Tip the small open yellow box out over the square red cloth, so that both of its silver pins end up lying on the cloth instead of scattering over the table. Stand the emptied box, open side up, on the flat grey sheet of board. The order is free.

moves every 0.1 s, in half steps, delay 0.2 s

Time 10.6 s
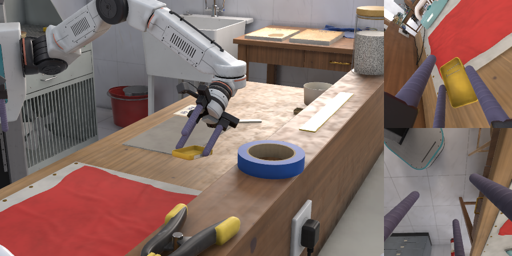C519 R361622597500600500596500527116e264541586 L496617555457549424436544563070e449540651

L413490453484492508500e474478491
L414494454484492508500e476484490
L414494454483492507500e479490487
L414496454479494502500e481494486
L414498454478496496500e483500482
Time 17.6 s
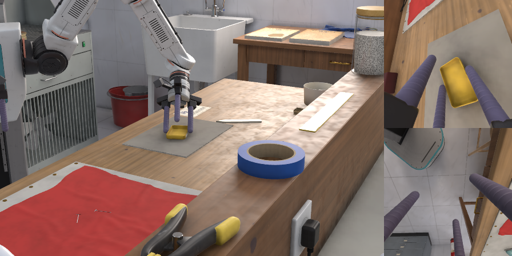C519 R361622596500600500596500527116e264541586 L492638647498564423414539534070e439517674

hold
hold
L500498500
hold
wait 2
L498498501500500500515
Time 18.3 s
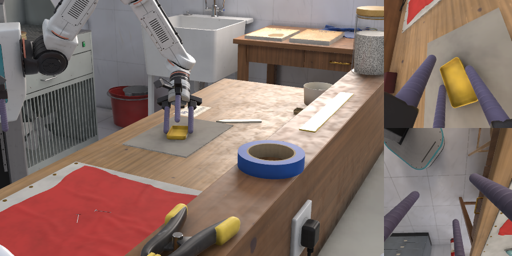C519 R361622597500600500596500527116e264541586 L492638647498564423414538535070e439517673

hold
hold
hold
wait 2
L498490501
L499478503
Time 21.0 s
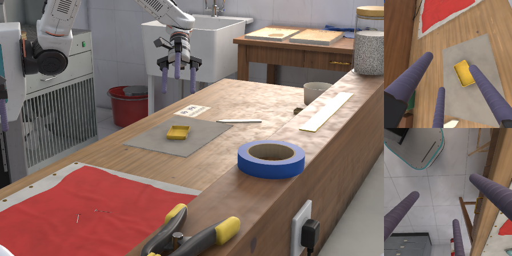C519 R361622597500600500596500527116e264541586 L492608656498564423414538535085e422508670

done
